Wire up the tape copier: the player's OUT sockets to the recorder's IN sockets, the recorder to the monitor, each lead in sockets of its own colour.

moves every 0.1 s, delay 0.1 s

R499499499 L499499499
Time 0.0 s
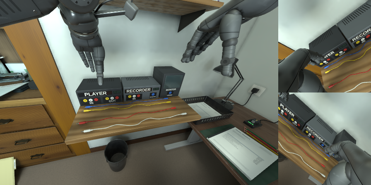C531 R542513310500600500467500594096t515488623i521606624m504606625r487607622l472604602e612502255 L468531326500600500533500406096t515512623i521394624m504394625r487393622l472396602e417510259 E480522

L500499494
L502499488
L504499480
L505499475
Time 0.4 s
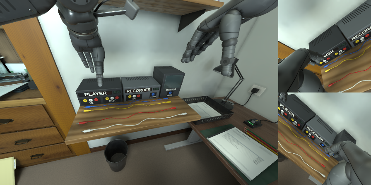C531 R542513310500600500467500594096t515488623i521606624m504606625r487607622l472604602e612502255 L469531324500600500534500406096t515512623i521394624m504394625r487393622l472396602e416510258 E480522

L505498474
L504498478
L503499486
hold
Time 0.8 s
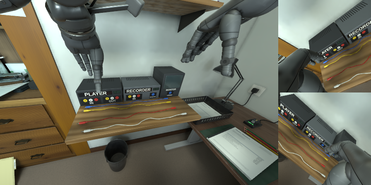C531 R542513310500600500467500594096t515488623i521606624m504606625r487607622l472604602e612502255 L471530315500600500534500406096t515512623i521394624m504394625r487393622l472396602e414509256 E480522

hold
hold
hold
hold
hold
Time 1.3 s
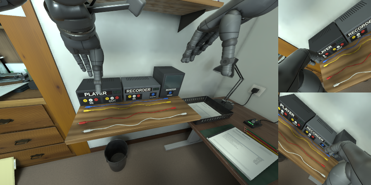C531 R542513310500600500467500594096t515488623i521606624m504606625r487607622l472604602e612502255 L471531314500600500533500406096t515512623i521394624m504394625r487393622l472396602e413509256 E480522

L498499498
L498498498
hold
hold
hold
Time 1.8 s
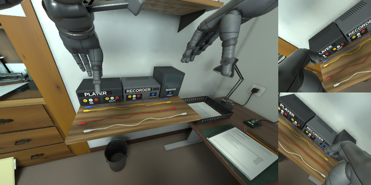C531 R542513310500600500467500594096t515488623i521606624m504606625r487607622l472604602e612502255 L471530314500600500533500406096t515512623i521394624m504394625r487393622l472396602e413509255 E480522

hold
L499499500501501500500
L498498501502502501500
L497497504504504503500e499497497
L497495507505506505500e500496496
L496493510507508506500e498497496
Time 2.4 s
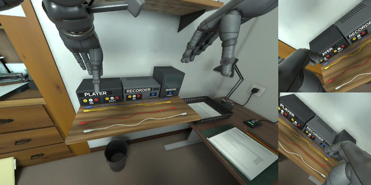C531 R542513310500600500467500594096t515488623i521606624m504606625r487607622l472604602e612502255 L470529316496600504528505404096t515512623i521394624m504394625r487393622l472396602e413508254 E480522

L494492512509510508500e496499496
L493490514512512511500e495498494
R499499498 L492488516513514514500e495498494
L492484518514515517500e495497493
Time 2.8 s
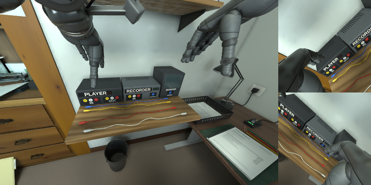C531 R542513310500600500467500594096t515488623i521606624m504606625r487607622l472604602e612502255 L468526322486597518513520403096t515512623i521394624m504394625r487393622l472396602e412507253 E480522

L492480518516517520500e494497493
L492478518517518523500e492498492
L492475517518519527500e492498491
L492472516519520532500e491498490
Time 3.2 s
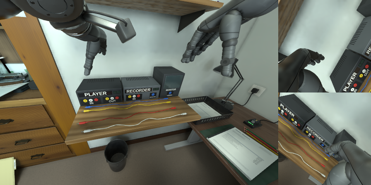C531 R542513310500600500467500594096t515488623i521606624m504606625r487607622l472604602e612503255 L464518331466583544481540410096t515512623i521394624m504394625r487393622l472396602e409507250 E480522

L494470514520520537500e491498489
L498467510521519541500e491497488
L502466506522518544500e491498488
L506465501523518549500
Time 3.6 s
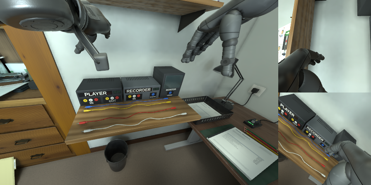C531 R542513310500600500467500594096t515488623i521606624m504606625r487607622l472604602e612503255 L463504338448541575436539434096t515512623i521394624m504394625r487393622l472396602e406505246 E480522

L510468496524516552500
L515471491526515556500
L521476485527514558500
L525485479528513559500
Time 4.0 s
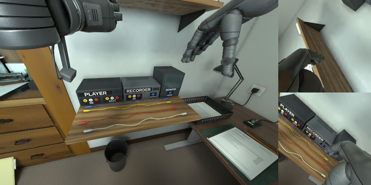C531 R543513310500600500467500594096t515488623i521606624m504606625r487607622l472604602e612503255 L470487336467467588409488461096t515512623i521394624m504394625r487393622l472396602e401504238 E480522

L530492476528515557500
L534499475525519548500
L537507474520522541500
L535517472516522538500
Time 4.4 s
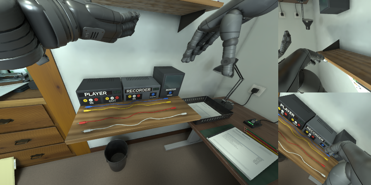C531 R542513310500600500467500594096t515488623i521606624m504606625r487607622l472604602e612503255 L486486325525433570426440469096t515512623i521394624m504394625r487393622l472396602e397505234 E480522

L529527472514521539500
L521536473512519540500
L512545475511517541500e496500493
L501551478509516542500e495502495
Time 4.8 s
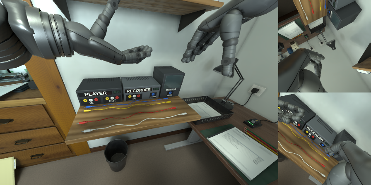C531 R543513310500600500467500594096t515488623i521606624m504606625r487607622l472604602e612503255 L497498314570447547455415472096t515512623i521394624m504394625r487393622l472396602e396505232 E480522

L489556483507514543500e495503496
L479555486506512542500e496501495
L470556489505510542500e496501495
L461553492503508542500e497501495
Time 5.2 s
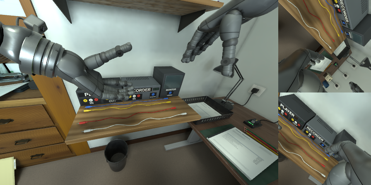C531 R542513310500600500467500594096t515488623i521606624m504606625r487607622l472604602e612503255 L491526307596502526511407465096t515512623i521394624m504394625r487393622l472396602e393506229 E480522

L454547495502505540500e498501495
L447541497501503539500e498500495
L444533497499502537500e498499495
L441527496498500536500e498500496
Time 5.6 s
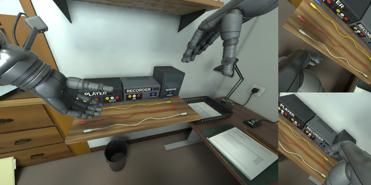C531 R542513310500600500467500594096t515488623i521606624m504606625r487607622l472604602e612503255 L470546305583552521556426462096t515512623i521394624m504394625r487393622l472396602e391507227 E480522

L441520496498498534500e498501497
L442514496497497532500e498500497
L445508495497496528500e499500497
L449503494497496526500e499500497
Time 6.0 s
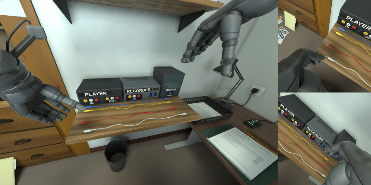C531 R542513310500600500467500594096t515488623i521606624m504606625r487607622l472604602e612503255 L445554304551583521584457467096t515512623i521394624m504394625r487393622l472396602e390508225 E480522

L453500493497495523500e499500497
L458497493497495521500e500500498
L464495493497494518500e500500499
L469494493497494516500e500500499
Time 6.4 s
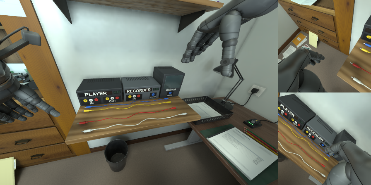C531 R542513310500600500467500594096t515488623i521606624m504606625r487607622l472604602e612502255 L428554301525595520594480473096t515512623i521394624m504394625r487393622l472396602e389508224 E480522

L474493493498495513500e500500499
L479495494498496510500e499500499
L484495495498497508500e499500499
L489496496499498506500
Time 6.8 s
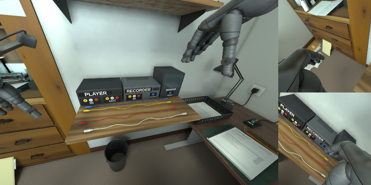C531 R542513310500600500467500594096t515488623i521606624m504606625r487607622l472604602e612503255 L416551299506598517598497481096t515512623i521394624m504394625r487393622l472396602e389508224 E480522

L494498497
hold
hold
hold
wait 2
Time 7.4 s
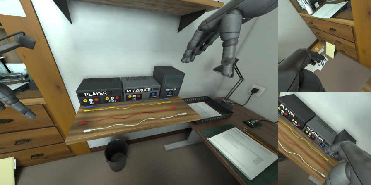C531 R542513310500600500467500594096t515488623i521606624m504606625r487607622l472604602e612503255 L414551298503598517598500481096t515512623i521394624m504394625r487393622l472396602e389508223 E480522

L501499500
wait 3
B500500502
B502497512
B504494530
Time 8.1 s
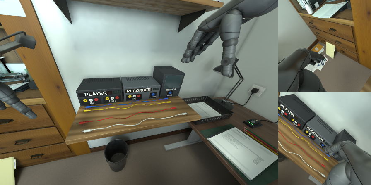C531 R542513310500600500467500594096t515488623i521606624m504606625r487607622l472604602e612503256 L415551298503598517598500481096t515512623i521394624m504394625r487393622l472396602e389508223 E480522

B507490548
B508489557
B508489556
B506492543
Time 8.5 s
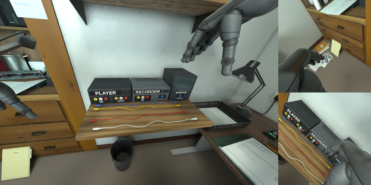C531 R542513310500600500467500594096t515488623i521606624m504606625r487607622l472604602e611503258 L415551298503598517598500482096t515512623i521394624m504394625r487393622l472396602e389508222 E480522

B503495525
hold
hold
hold
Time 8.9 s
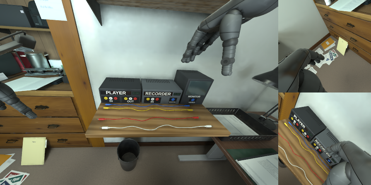C531 R542513310500600500467500594096t515488623i521606624m504606625r487607622l472604602e612502255 L415551298503598517598500481096t515512623i521394624m504394625r487393622l472396602e389508223 E480522

hold
hold
hold
Ri499500500m500491500r500498500
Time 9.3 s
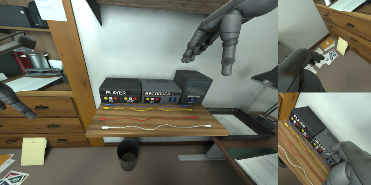C531 R542513310500600500467500594096t515488623i521606624m504606625r487607622l472604602e612503255 L415551298503598517598500481096t515512623i521394624m504394625r487393622l472396602e389508223 E480522

Ri497500500m500470494r500475500l501490505
Ri495500500m501448474r501445484l504460505
Ri495500500m502450454r502442458l507438483
Rm502471458r502464448l506450456
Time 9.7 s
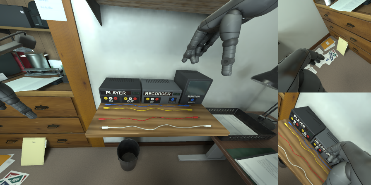C531 R542513310500600500467500594080t515488623i517605624m505561609r488562614l475575610e612503255 L415551298503598517598500481096t515512623i521394624m504394625r487393622l472396602e389508223 E480522

Rm501491476r501489463l503477457
Rr501499485l500498478
Rm500500498r501500496l500500494
Rl501500498
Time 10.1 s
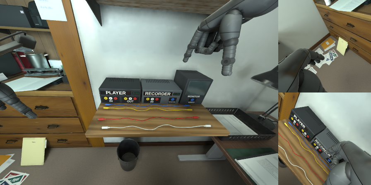C531 R542513310500600500467500594072t515488623i515605624m506543575r490540567l478538563e612503255 L415551298503598517598500481096t515512623i521394624m504394625r487393622l472396602e389508223 E480522

Rr500500499l501500498
Rl501500498
hold
Rl500500499
hold
Rl500501499
hold
R501499499
R504500500500501501500
R509502501499503502500
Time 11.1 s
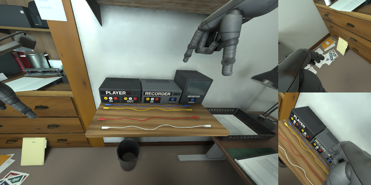C531 R543513310500600500467500594072t515488623i515605624m506544574r490540566l479539560e612503255 L415551298503598517598500481096t515512623i521394624m504394625r487393622l472396602e389508223 E480522

R515504503499505502500
R521506504499506503500e512512495
R526508504498508505500e515516493
R530512505497509506500e518520494
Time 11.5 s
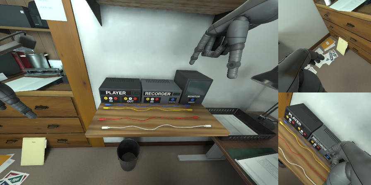C531 R549515311496600498474500596072t515488623i515605624m506544574r490540566l479539560e616506254 L415551298503598517598500481096t515512623i521394624m504394625r487393622l472396602e389508223 E480522

R531516505496509506500e519524496
R532520506495509507500e520528497
R531525506494510508500e520533499
R529530507494509508500e519537502
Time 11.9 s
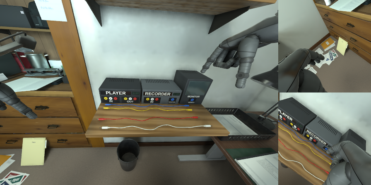C531 R562522314485599493486504599072t515488623i515605624m506544574r490540566l479539560e623516253 L415551298503598517598500481096t515512623i521394624m504394625r487393622l472396602e389508223 E480522

R525535507493508508500e517540506
R518538507491507508500e515542510
R510541508490505507500e511543515
R501543508490502507500e507544519
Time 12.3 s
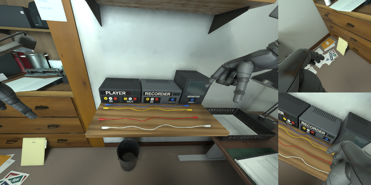C531 R571537316471595485496515599072t515488623i515605624m506544574r490540566l479539560e630533255 L415551298503598517598500481096t515512623i521394624m504394625r487393622l472396602e389508223 E480522

R491544508491500506500e502543524
R480542507491498504500e497541531
R471540505491496502500e491537536
R463537503492493500500e485533541
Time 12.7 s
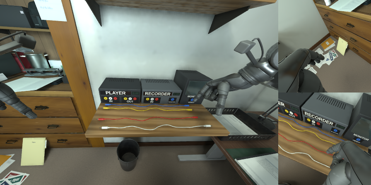C531 R564557319464589471493529596072t515488623i515605624m506544574r490540566l479539560e631555268 L415551298503598517598500481096t515512623i521394624m504394625r487393622l472396602e389508223 E480522

R456533501494491498500e479527544
R451525498497490496500e473518546
R449519496499490494500e470511546
R449511495501491494500e468501543
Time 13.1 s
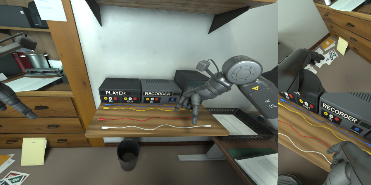C531 R548568319471588461483535592072t515488623i515605624m506544574r490540566l479539560e624563282 L415551298503598517598500481096t515512623i521394624m504394625r487393622l472396602e389508223 E480522

R452504496502492495500e469492537
R457498497503494496500e470484531
R460494497504496496500e472478526
R464493497505498495500e474475522
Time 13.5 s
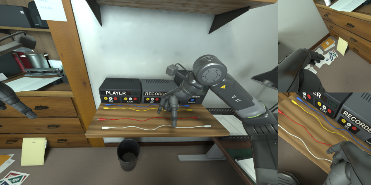C531 R528569318483591462476533591072t515488623i515605624m506544574r490540566l479539560e608558300 L415551298503598517598500481096t515512623i521394624m504394625r487393622l472396602e389508223 E480522

R468492497506498495500e474472518
R471493497506499494500e477470514
R475494497507500494500e479470510
R478493497507500494500e480469507
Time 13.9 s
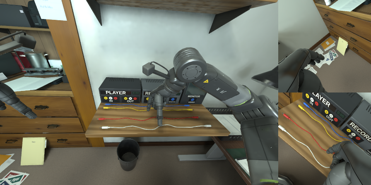C531 R516567317492595470477528593072t515488623i515605624m506544574r490540566l479539560e599546306 L415551298503598517598500481096t515512623i521394624m504394625r487393622l472396602e389508223 E480522

R482494497507501494500e481470504 Le500500500
R485495499508502494500e483470501
R488495500508502494500e486472499
R491495500507502494500e485476499
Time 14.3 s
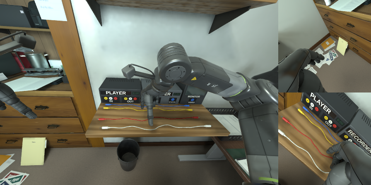C531 R511566318499598479481520596072t515488623i515605624m506544574r490540566l479539560e593537308 L415551298503598517598500481096t515512623i521394624m504394625r487393622l472396602e389508223 E480522

R494496500506502495500e487480498
R495496501505502496500e490482497
R497496501505501497500e494485496
R498496500504501498500e495489497
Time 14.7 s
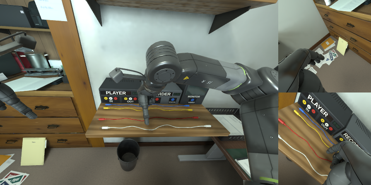C531 R508564318506599487484514598072t515488623i515605624m506544574r490540566l479539560e588527307 L415551298503598517598500481096t515512623i521394624m504394625r487393622l472396602e389508223 E480522

R499497500e497492497
R500498500501501499500e498496499
hold
hold
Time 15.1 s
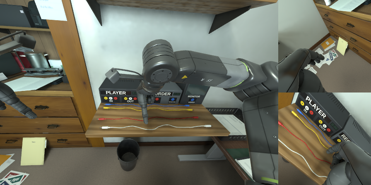C531 R508563319507599490486511598072t515488623i515605624m506544574r490540566l479539560e586524306 L415551298503598517598500481096t515512623i521394624m504394625r487393622l472396602e389508223 E480522

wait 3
R501499498
R501499497
hold
hold
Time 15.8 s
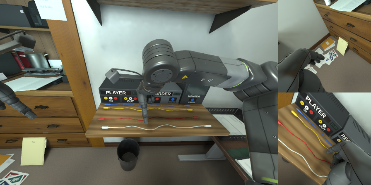C531 R508563318507599490486511598072t515488623i515605624m506544574r490540566l479539560e586524306 L415551298503598517598500481096t515512623i521394624m504394625r487393622l472396602e389508223 E480522

hold
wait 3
R489504502t500505502i500490502
R476510505499501500500t500511502
R463516509499502499500i500491501
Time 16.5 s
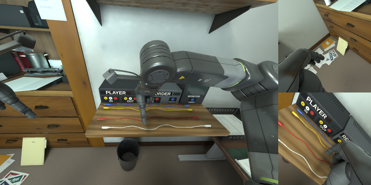C531 R503565320507599489486512598063t515493624i515597625m506544574r490540566l479539560e582524308 L415551298503598517598500481096t515512623i521394624m504394625r487393622l472396602e389508223 E480522

R454520512499503499500t500505500i500495500
R449523512499503499500t500502500i500496500
R448524512499503499500t500502500
R448523512t500503500e446507507
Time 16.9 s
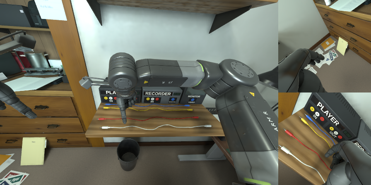C531 R484574325509599486491514599054t515499625i515592626m506544574r490540566l479539560e561525313 L415551298503598517598500481096t515512623i521394624m504394625r487393622l472396602e390508223 E480522

R449523512499502500500e446508503
R450522513500502500500t500502500i500496500l500500499
R452523512500502500500t500514501i501484500m500500497r500500498l500500498
R461517510t500501500i500499500m500500499r499500500l500500499
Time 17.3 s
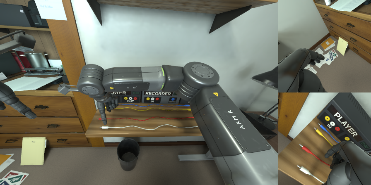C531 R466583329510598485493516599049t515502625i515589626m506544574r490540566l479539560e545528314 L415551298503598517598500481096t515512623i521394624m504394625r487393622l472396602e390507223 E480522

R472512507i500506500m500500501r500500501
R487505503r500500501l500500501
R497501501m500500501
hold
